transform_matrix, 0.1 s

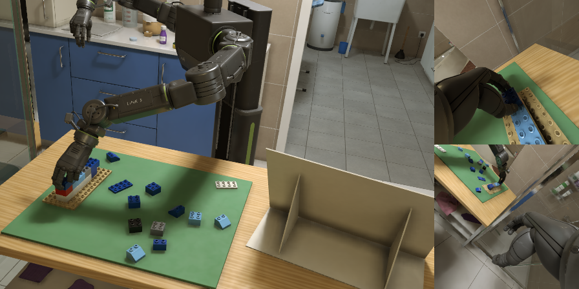R 439 -243 266, 0 0 -100, 61 79 0, 53, tips 13 6 104, 20 72 106, 6 72 105, -8 34 55, -18 33 50. L 667 345 69, 16 -17 -97, -73 -69 0, 26, tips 13 -19 104, 19 -57 105, 6 -57 105, -8 -35 48, -18 -35 43. Base. Camera 863 1365 742, -48 -74 -47, -86 50 9
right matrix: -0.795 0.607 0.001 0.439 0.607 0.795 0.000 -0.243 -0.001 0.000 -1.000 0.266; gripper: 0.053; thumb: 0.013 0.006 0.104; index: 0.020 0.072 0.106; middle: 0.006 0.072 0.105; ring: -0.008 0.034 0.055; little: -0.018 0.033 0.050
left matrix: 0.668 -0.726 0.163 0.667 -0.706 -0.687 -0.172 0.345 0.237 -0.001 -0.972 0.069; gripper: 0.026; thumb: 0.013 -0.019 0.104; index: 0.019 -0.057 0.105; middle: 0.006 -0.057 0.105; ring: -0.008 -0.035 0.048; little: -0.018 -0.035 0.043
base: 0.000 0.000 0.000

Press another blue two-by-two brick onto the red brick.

right matrix: -0.795 0.607 0.001 0.439 0.607 0.795 0.000 -0.242 -0.001 0.000 -1.000 0.267; little: -0.017 0.033 0.050
left matrix: 0.668 -0.727 0.161 0.667 -0.706 -0.687 -0.172 0.344 0.235 0.001 -0.972 0.069; gripper: 0.019; thumb: 0.013 -0.018 0.104; index: 0.019 -0.056 0.105; middle: 0.006 -0.056 0.105; ring: -0.008 -0.035 0.047
